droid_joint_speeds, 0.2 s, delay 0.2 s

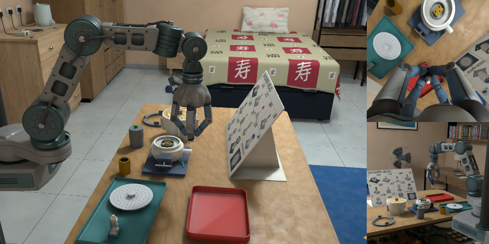R joints 30 -33 22 82 -2 76 13, 620 -57 199, 0 1 -100, 99 -14 0, 14, tips 0 -16 156, 16 0 157, 0 17 157, -16 0 157. Torso joints 591. Base. Camera 554 -1037 675, 4 91 -41, 100 -4 1

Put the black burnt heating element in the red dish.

[0.07, 0.12, 0.31, -0.06, 0.01, -0.25, -0.20, 1.00, 0.000, 0.000, 0.000, 0.000, 0.000, 0.000, 0.000, 0.000, 0.000, 0.000, 0.000, 0.000, 0.000, 0.000, 0.000, 0.00]
